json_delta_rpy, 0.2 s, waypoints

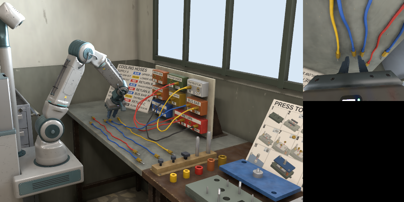R 474 235 39, -6 52 -85, -100 -10 1, 26. Base. Camera -266 -1459 611, 50 83 -25, 86 -51 0

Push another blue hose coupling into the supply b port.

{"arm": {"position": {"x": 0.6, "y": 0.3, "z": -16.1}, "rotation": {"roll": 0.1, "pitch": -0.2, "yaw": 1.3}}, "base": {"forward": -0.1, "left": 0.0, "turn_left": 0.0}}
